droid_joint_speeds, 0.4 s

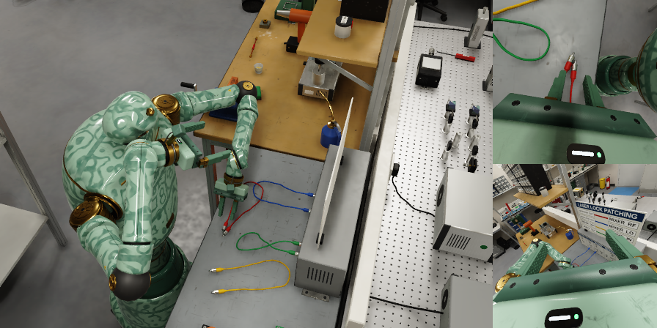R joints 116 39 -42 118 -113 86 19, 367 -47 565, 54 79 -29, 81 -58 -8, 110. L joints 88 51 -101 132 -114 58 -28, 334 83 53, -3 -52 -85, -100 3 2, 34. Torso joints 346. Base. Camera 752 -866 1475, -22 63 -75, 95 32 -1

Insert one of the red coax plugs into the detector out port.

[0.00, 0.00, 0.00, 0.00, 0.00, 0.00, 0.00, 0.00, -0.04, -0.01, -0.01, 0.00, -0.07, -0.02, 0.08, 0.84, 0.000, 0.000, 0.000, 0.000]
